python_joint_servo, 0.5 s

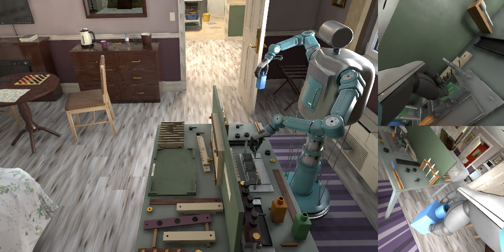R joints 66 109 -73 126 98 -40 -10, 334 -420 274, 0 0 -100, 91 42 0, 47, tips 15 15 125, 21 78 125, 4 78 125. L joints 50 50 -74 99 16 -60 65, 525 284 91, 11 16 -98, -99 -3 -12, 1, tips 15 -39 125, 21 -54 126, 4 -55 126. Torso joints 420. Base. Camera 919 1518 1050, 0 -84 -54, -100 1 -2
right.servo_j([1.145, 1.906, -1.281, 2.201, 1.709, -0.706, -0.180])
right.gripper.move(0.047)
right.move_thumb(0.015, 0.015, 0.125)
right.move_index(0.021, 0.078, 0.125)
right.move_middle(0.004, 0.078, 0.125)
left.servo_j([0.879, 0.865, -1.291, 1.731, 0.277, -1.056, 1.136])
left.gripper.move(0.001)
left.move_thumb(0.015, -0.039, 0.125)
left.move_index(0.021, -0.054, 0.126)
left.move_middle(0.004, -0.055, 0.126)
torso.move(0.420)
base.move(0.000, 0.000, 0.000)

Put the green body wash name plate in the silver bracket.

right.servo_j([1.146, 1.907, -1.280, 2.203, 1.708, -0.707, -0.179])
right.gripper.move(0.033)
right.move_thumb(0.016, 0.028, 0.123)
right.move_index(0.021, 0.070, 0.124)
right.move_middle(0.004, 0.073, 0.124)
left.servo_j([0.831, 0.866, -1.283, 1.726, 0.186, -1.010, 1.201])
left.gripper.move(0.000)
left.move_thumb(0.016, -0.048, 0.122)
left.move_index(0.021, -0.047, 0.124)
left.move_middle(0.004, -0.053, 0.125)
